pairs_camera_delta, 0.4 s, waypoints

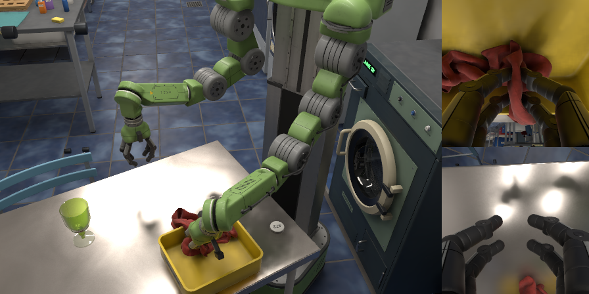R -282 37 1424, 1 79 61, 88 -30 38, 30, tips 18 -23 147, 18 23 146, -18 23 147, -18 -23 147. L -65 272 1220, -24 42 88, -89 27 -37, 0, tips 19 9 148, 18 -7 148, -18 -8 148, -18 7 148. Base. Camera 1016, 0 -79 -61

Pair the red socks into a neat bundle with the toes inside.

R: position x=+0 y=+0 z=+0 thumb thumb_x=+0 thumb_y=-1 thumb_z=+0 index index_x=+0 index_y=+0 index_z=+0 middle middle_x=+0 middle_y=-1 middle_z=+0 ring ring_x=+0 ring_y=+0 ring_z=+0 | L: position x=-3 y=-44 z=-31 rotation rx=-1.7 ry=+0.0 rz=-4.7 grip=-1 thumb thumb_x=+0 thumb_y=-33 thumb_z=-22 index index_x=+0 index_y=+44 index_z=-35 middle middle_x=+0 middle_y=+46 middle_z=-35 ring ring_x=+0 ring_y=-46 ring_z=-35 | base forward=+0 left=+0 turn_left=+0.0
